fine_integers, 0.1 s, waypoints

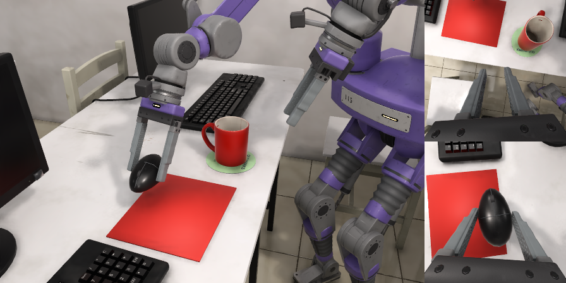R 678 25 71, 42 25 -87, 51 -86 0, 61. L 424 139 184, 35 -24 -90, -52 -86 3, 32. Camera 866 647 487, -41 -77 -48, -88 47 0
67753,2471,7090,-28134,-7734,-7318,6147,42389,13932,18363,28295,-7792,6228,3228

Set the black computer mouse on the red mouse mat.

66378,4865,6279,-28130,-7726,-7308,5192,42396,13956,18342,28297,-7779,6133,3228
